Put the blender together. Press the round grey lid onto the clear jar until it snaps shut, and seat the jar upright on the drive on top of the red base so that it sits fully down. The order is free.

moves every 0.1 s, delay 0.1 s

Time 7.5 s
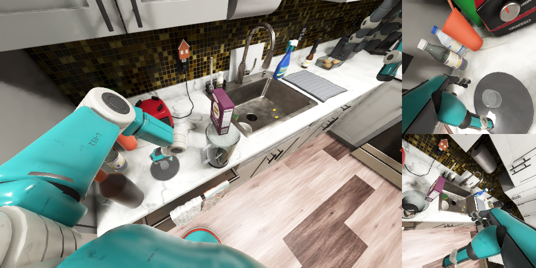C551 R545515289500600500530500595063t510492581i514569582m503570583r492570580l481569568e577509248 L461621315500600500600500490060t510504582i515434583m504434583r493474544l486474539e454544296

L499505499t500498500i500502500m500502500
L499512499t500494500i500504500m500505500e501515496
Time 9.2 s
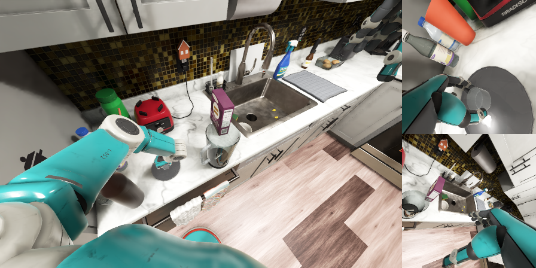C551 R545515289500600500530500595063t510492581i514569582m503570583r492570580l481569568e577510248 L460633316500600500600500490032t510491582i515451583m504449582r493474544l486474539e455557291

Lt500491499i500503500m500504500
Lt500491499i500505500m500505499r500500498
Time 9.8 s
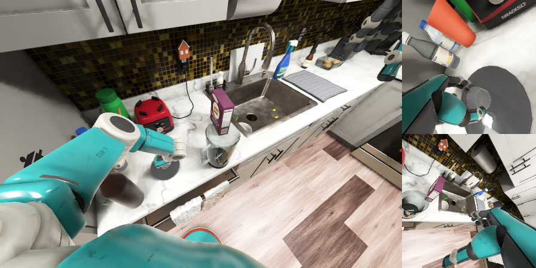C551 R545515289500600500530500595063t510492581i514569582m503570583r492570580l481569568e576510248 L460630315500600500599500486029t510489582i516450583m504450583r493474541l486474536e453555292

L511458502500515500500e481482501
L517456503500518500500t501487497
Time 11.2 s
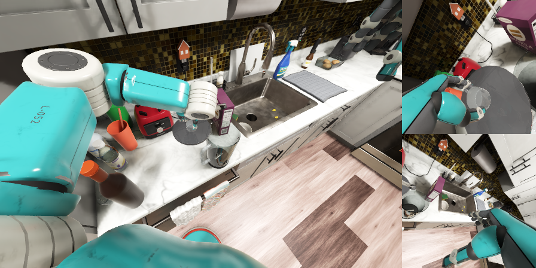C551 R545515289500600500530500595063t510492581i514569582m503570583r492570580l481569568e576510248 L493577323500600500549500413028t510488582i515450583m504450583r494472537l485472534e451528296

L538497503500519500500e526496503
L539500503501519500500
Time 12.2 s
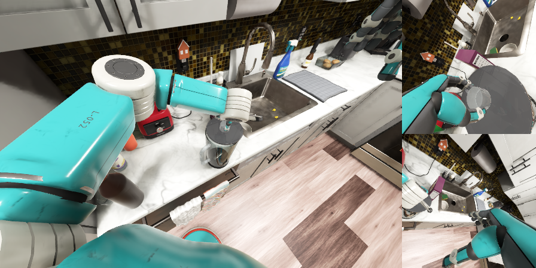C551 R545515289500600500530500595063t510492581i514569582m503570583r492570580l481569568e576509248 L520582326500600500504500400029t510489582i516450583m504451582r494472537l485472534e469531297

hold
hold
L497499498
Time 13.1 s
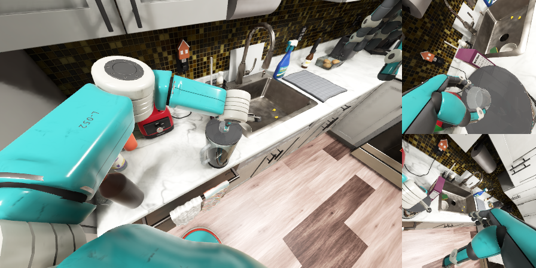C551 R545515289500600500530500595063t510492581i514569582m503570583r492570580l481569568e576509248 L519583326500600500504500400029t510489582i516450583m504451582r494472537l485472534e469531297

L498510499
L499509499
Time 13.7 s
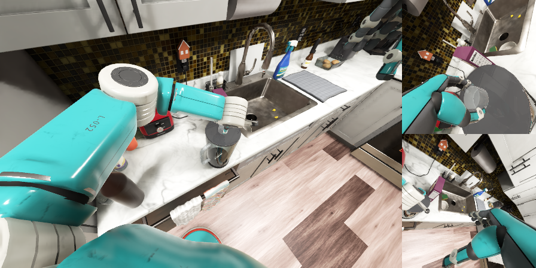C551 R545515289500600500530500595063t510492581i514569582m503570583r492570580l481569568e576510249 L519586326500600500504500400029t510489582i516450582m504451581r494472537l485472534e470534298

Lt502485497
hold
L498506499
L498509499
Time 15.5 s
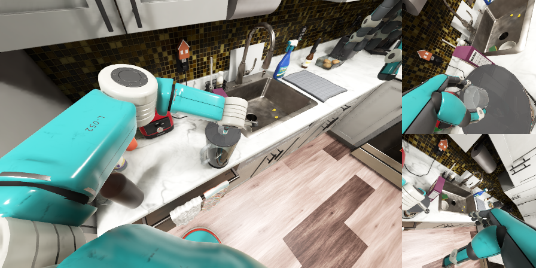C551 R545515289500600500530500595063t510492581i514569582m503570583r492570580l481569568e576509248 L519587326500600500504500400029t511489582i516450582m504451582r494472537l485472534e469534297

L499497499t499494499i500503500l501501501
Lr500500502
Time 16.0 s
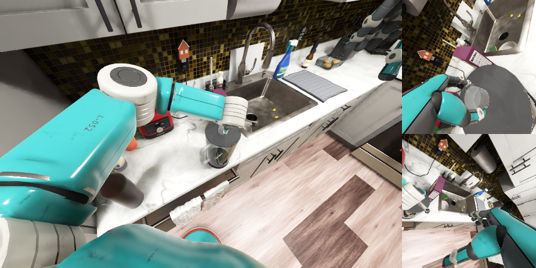C551 R545515288500600500530500595063t510492581i514569582m503570583r492570580l481569568e576509248 L519586326500600500504500400030t511490582i516450583m504451583r494472539l486473535e469534297

Lt500496500l500500501
Li500501500m500502500r500500501
Lt500498500i500501500m500501500
Lt500500499m500501500r500500499
Lt500502500i500498500m500498500r500500499l500500499
Lt500504500i500496500m500496500
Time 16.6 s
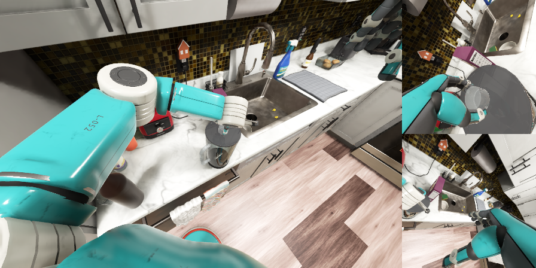C551 R545515288500600500530500595063t510492581i514569582m503570583r492570580l481569568e576509248 L519586326500600500504500400031t511491582i516449583m504450583r494473540l486473537e469534297

Lt500507500i500492500m500491500r500500501l500500501
Lt500505500l500500501
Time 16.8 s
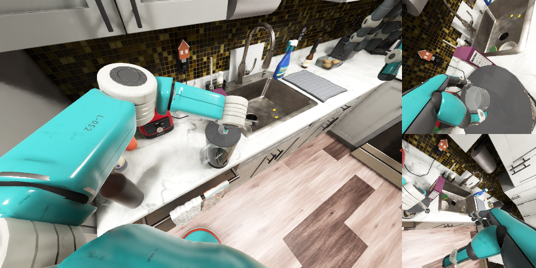C551 R545515289500600500530500595063t510492581i514569582m503570583r492570580l481569568e576509248 L519586326500600500504500400036t511493582i516447583m504448583r494473540l486473536e469534297

Lt499503500r500501502l500500502
Lr500501502
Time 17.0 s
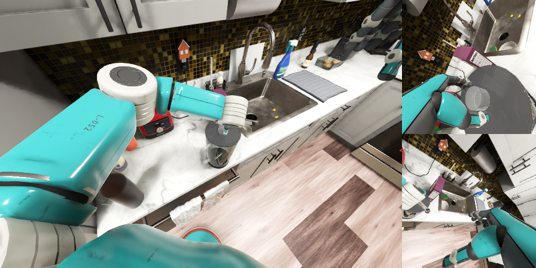C551 R545515289500600500530500595063t510492581i514569582m503570583r492570580l481569568e576509248 L519586326500600500504500400045t511497582i516442583m504442583r494473541l486473537e469534297

L498498498r500500501
L498494498r500500502l500501502e501494500
L499488499
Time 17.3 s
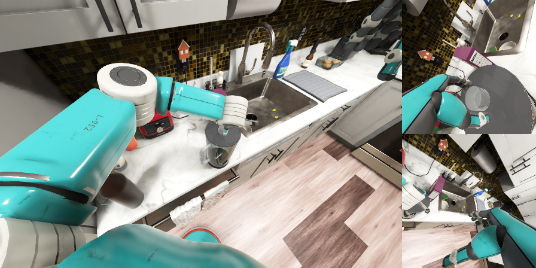C551 R545515289500600500530500595063t510492581i514569582m503570583r492570580l481569568e576509248 L519586326500600500504500400046t510497582i516441583m504441583r494474542l486473538e469534297

L499482499
L498481498
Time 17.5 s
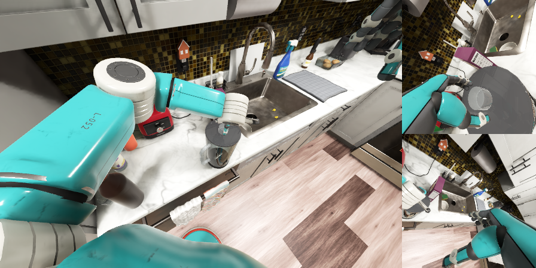C551 R545515289500600500530500595063t510492581i514569582m503570583r492570580l481569568e576509248 L519584326500600500504500400046t510497582i516441583m504441583r494474543l486474539e469532297

L498485498
L499491499
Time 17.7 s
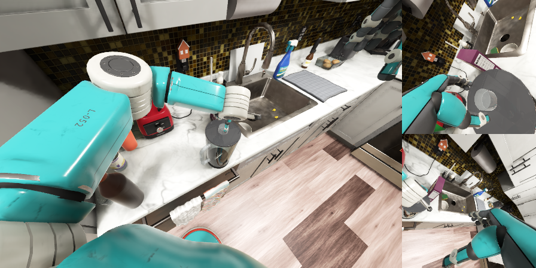C551 R545515289500600500530500595063t510492581i514569582m503570583r492570580l481569568e576509248 L519580326500600500504500400046t510497582i516441583m504441583r494474544l486474540e468530297

L499495499
hold
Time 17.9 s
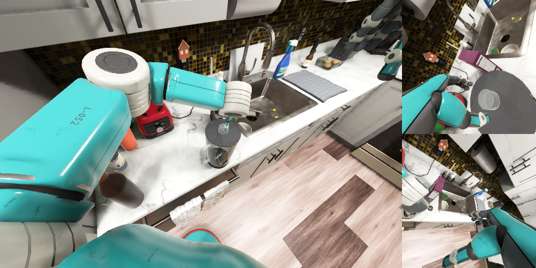C551 R545515289500600500530500595063t510492581i514569582m503570583r492570580l481569568e576509248 L519578326500600500504500400046t510497582i516441583m504441583r494474544l486474540e468529297

hold
hold
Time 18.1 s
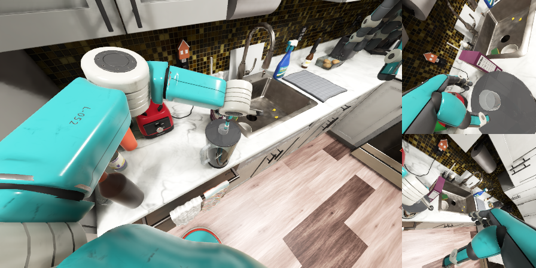C551 R545515289500600500530500595063t510492581i514569582m503570583r492570580l481569568e576509248 L519577326500600500504500400046t510497582i516441583m504441583r494474544l486474540e468528297

Le500507501
Le496521500
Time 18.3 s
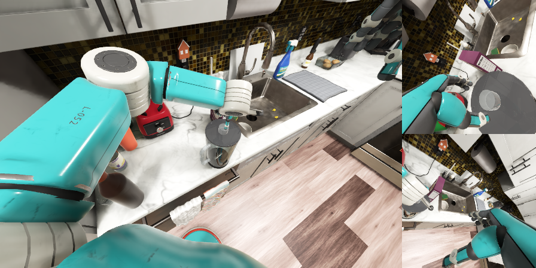C551 R545515289500600500530500595063t510492581i514569582m503570583r492570580l481569568e576509248 L519577326500600500504500400046t510497582i516441583m504441583r494474544l486474540e468528297

L499500498e496533499
L499500499e499536497
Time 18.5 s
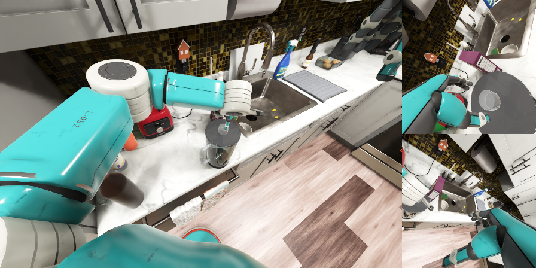C551 R545515289500600500530500595063t510492581i514569582m503570583r492570580l481569568e576510248 L519578326500600500504500400046t510497582i516441583m504441583r494474544l486474540e467533298

Le502535495
Le504534492
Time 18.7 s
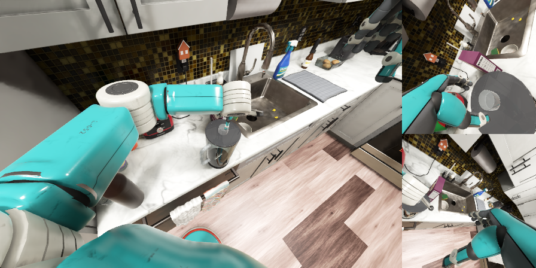C551 R545515289500600500530500595063t510492581i514569582m503570583r492570580l481569568e576509248 L519577326500600500504500400046t510497582i516441583m504441583r494474544l486474540e467540297

Le507532490
Le510530488
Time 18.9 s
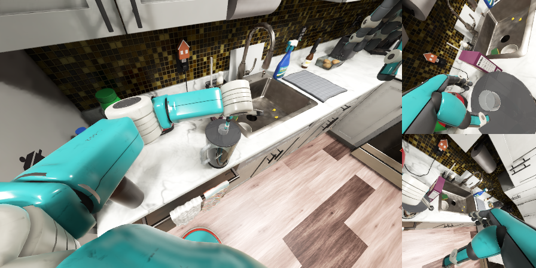C551 R545515289500600500530500595063t510492581i514569582m503570583r492570580l481569568e576510248 L519577326500600500504500400046t510497582i516441583m504441583r494474544l486474540e467547295

Le513529486
Le515527484
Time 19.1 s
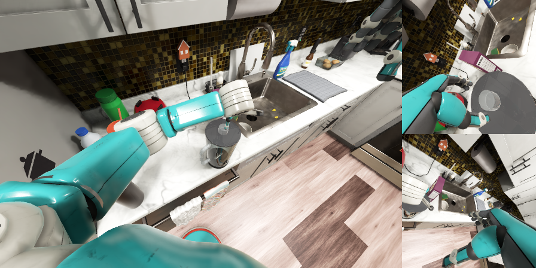C551 R545515289500600500530500595063t510492581i514569582m503570583r492570580l481569568e576510248 L519578326500600500504500400046t510497582i516441583m504441583r494474544l486474540e469554293

L499499499e518524482
Le520521481
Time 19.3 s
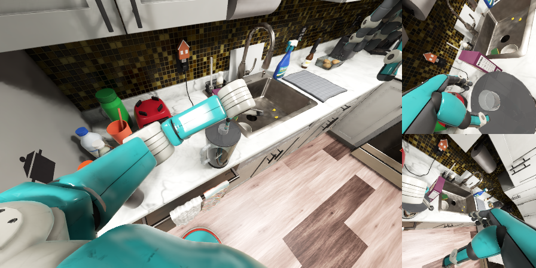C551 R545515289500600500530500595063t510492581i514569582m503570583r492570580l481569568e576510248 L519578326500600499504499400046t510497582i516441583m504441583r494474544l486474540e472559290

Le522518480
Le520513482
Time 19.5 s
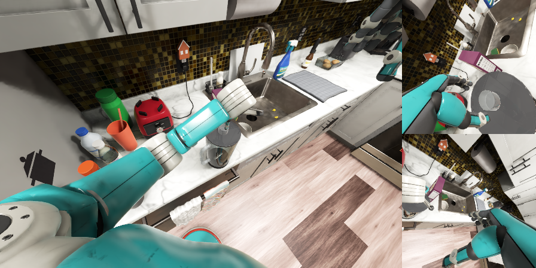C551 R545515289500600500530500595063t510492581i514569582m503570583r492570580l481569568e576510248 L519578326500600499504499400046t510497582i516441583m504441583r494474544l486474540e476564286

L498499499
hold
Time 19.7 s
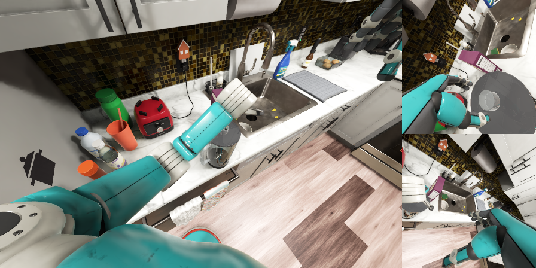C551 R545515289500600500530500595063t510492581i514569582m503570583r492570580l481569568e576510248 L519578326500600499504499400046t510497582i516441583m504441583r494474544l486474540e480567281

L498499499
hold
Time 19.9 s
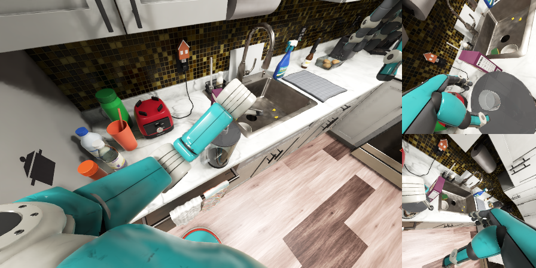C551 R545515289500600500530500595063t510492581i514569582m503570583r492570580l481569568e576510248 L519578326500600499504499400046t510497582i516441583m504441583r494474544l486474540e480568281

hold
L498499497501500497500
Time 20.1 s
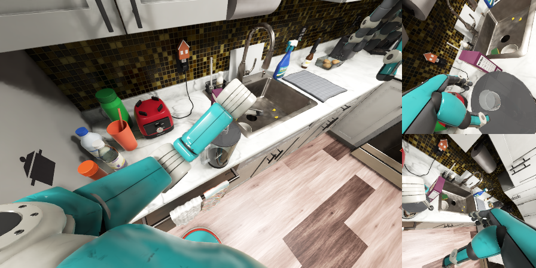C551 R545515289500600500530500595063t510492581i514569582m503570583r492570580l481569568e576510248 L519578326500600500504500400046t510497582i516441583m504441583r494474544l486474540e480568281

L496499496501501493500
L493498493501502488500
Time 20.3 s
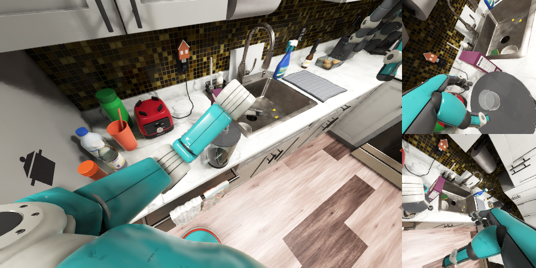C551 R545515289500600500530500595063t510492581i514569582m503570583r492570580l481569568e576510248 L519578326501600500504500400046t510497582i516441583m504441583r494474544l486474540e480568281

L491498491502503484500e481512494
L490499489502504482500e475512494
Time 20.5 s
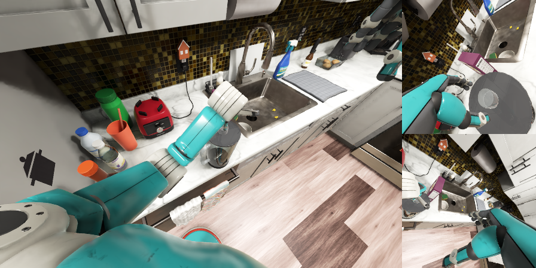C551 R545515289500600500530500595063t510492581i514569582m503570583r492570580l481569568e576510248 L517577324512599501502501400046t510497582i516441583m504441583r494474544l486474540e478571279

L490499489502504481500e476513490
L490499489502504481500
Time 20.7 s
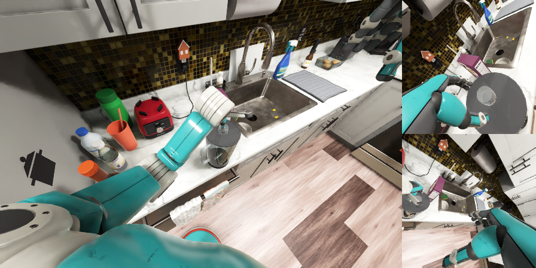C551 R545515289500600500530500595063t510492581i514569582m503570583r492570580l481569568e576510248 L516577322525597502499502400046t510497582i516441583m504441583r494474544l486474540e472574278

L490499489502504481500
L491499489502504480500
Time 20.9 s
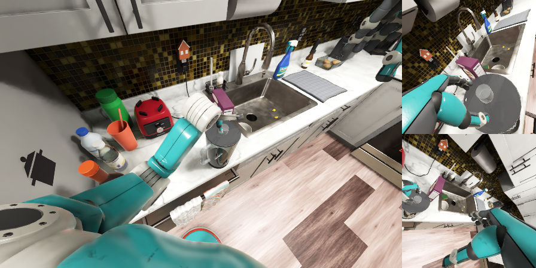C551 R545515289500600500530500595063t510492581i514569582m503570583r492570580l481569568e576510248 L515577321536593502497503400046t510497582i516441583m504441583r494474544l486474540e468577275

L491499489503504480500
L490500489503504481500
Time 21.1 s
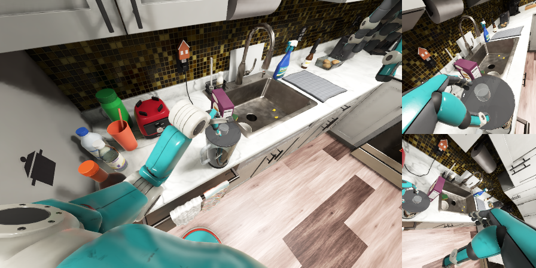C551 R545515289500600500530500595063t510492581i514569582m503570583r492570580l481569568e576510248 L513577318552585502495506400046t510497582i516441583m504441583r494474544l486474540e464580270

L490501489502503481500
L490501490502502480500
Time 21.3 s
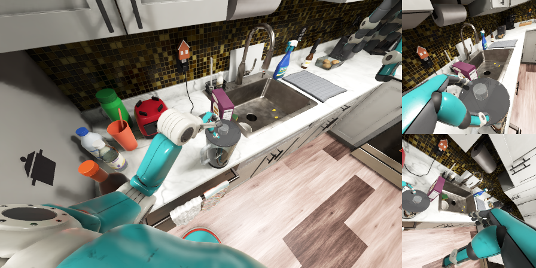C551 R545515289500600500530500595063t510492581i514569582m503570583r492570580l481569568e576510248 L511576316563577502493509401046t510497582i516441583m504441583r494474544l486474540e460582265

L489503490503501480500
L489505490504499481500
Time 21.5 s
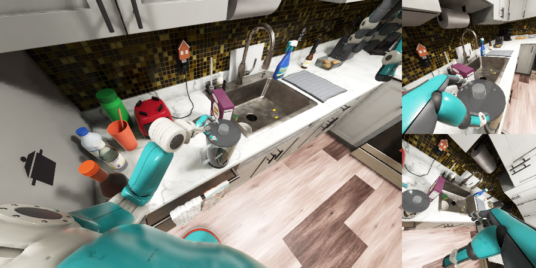C551 R545515289500600500530500595063t510492581i514569582m503570583r492570580l481569568e576510248 L510577314574567502493511401046t510497582i516441583m504441583r494474544l486474540e457584260

L488506490503497481500
L487508491503494481500
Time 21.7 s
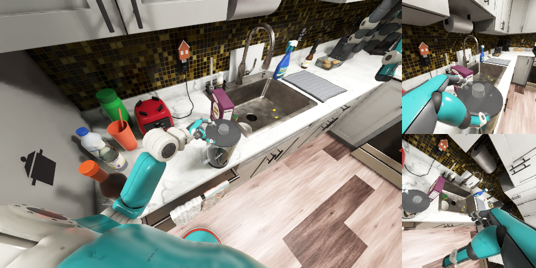C551 R545515289500600500530500595063t510492581i514569582m503570583r492570580l481569568e577510248 L508578312583556505496515401046t510497582i516441583m504441583r494474544l486474540e454585253

L487510492504492482500
L486511492504490483500
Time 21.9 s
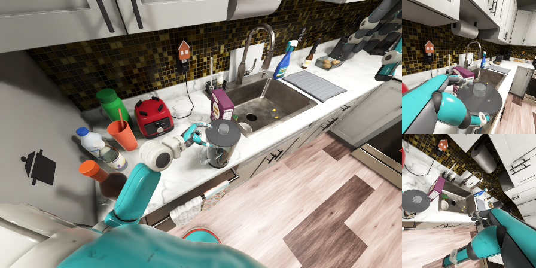C551 R545515289500600500530500595063t510492581i514569582m503570583r492570580l481569568e577510248 L505579311589544510503516401046t510497582i516441583m504441583r494474544l486474540e452586246

L486511493503489484500
L486512494503488484500
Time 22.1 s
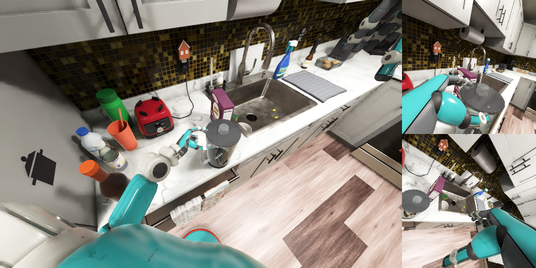C551 R545515289500600500530500595063t510492581i514569582m503570583r492570580l481569568e577510249 L502581310593532518513518402046t510497582i516441583m504441583r494474544l486474540e450586240

L486514495503487485500
L486514495502486486500
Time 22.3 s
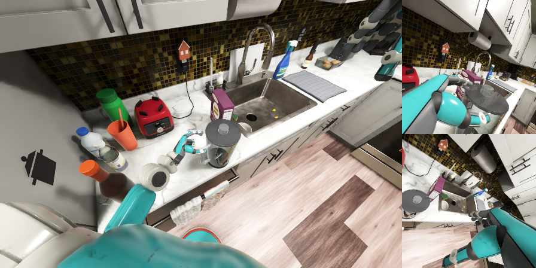C551 R545515289500600500530500595063t510492581i514569582m503570583r492570580l481569568e577510249 L499584309594521527523518404046t510497582i516441583m504441583r494474544l486474540e448585235

L486514495502485486500
L488514495503485486500
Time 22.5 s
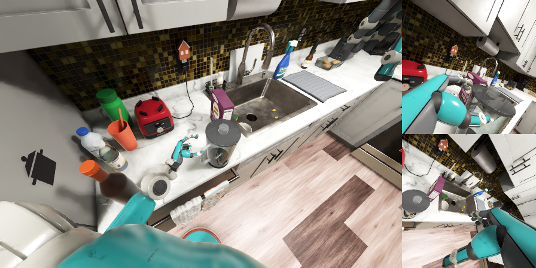C551 R545515289500600500530500595063t510492581i514569582m503570583r492570580l481569568e577510249 L497587308592512537535516408046t510497582i516441583m504441583r494474544l486474540e446584233

L490515495503485486500
L493515495503485487500
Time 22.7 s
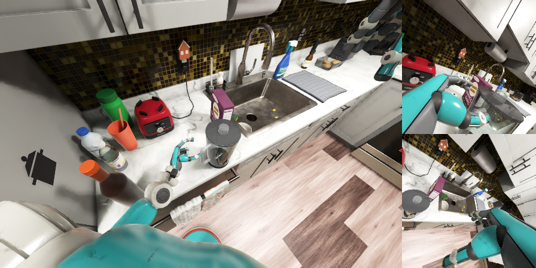C551 R545515289500600500530500595063t510492581i514569582m503570583r492570580l481569568e577510249 L494590308588502547547513413046t510497582i516441583m504441583r494474544l486474540e444583232

L495516495504485487500
L498516495504485487500
